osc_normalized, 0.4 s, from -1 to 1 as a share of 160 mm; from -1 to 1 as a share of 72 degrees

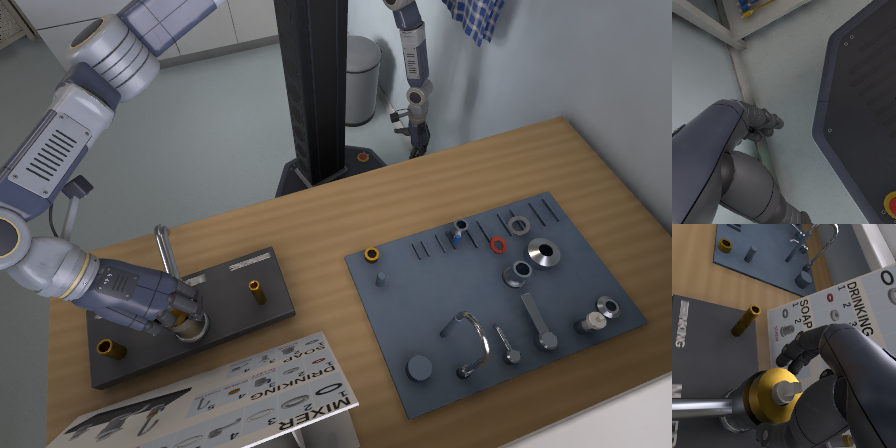R 423 -614 946, 0 0 -100, 69 73 0, 59, tips 15 9 125, 24 83 126, 6 84 126, -10 41 65, -21 39 59. L 82 239 436, -49 0 -87, -87 0 49, 96, tips 15 12 123, 21 -106 124, 4 -106 125, -13 -107 122, -28 -104 102. Base. Camera 719 -515 1505, -41 29 -86, 58 82 0

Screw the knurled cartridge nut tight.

[-0.003, 0.001, 0.001, 0.001, 0.001, 0.009, -0.23, 0.000, 0.000, 0.000, 0.000, 0.000, 0.000, 0.000, 0.000, 0.000, 0.000, 0.000, 0.000, 0.000, 0.000, 0.000, 0.000, 0.000, 0.000, 0.000, 0.000, 0.000, -1.00, 0.000, 0.000, 0.000, 0.000, 0.000, 0.000, 0.000, 0.000, 0.000, 0.000, 0.000, 0.000, 0.000, 0.000, 0.000, 0.000, 0.000, 0.000]
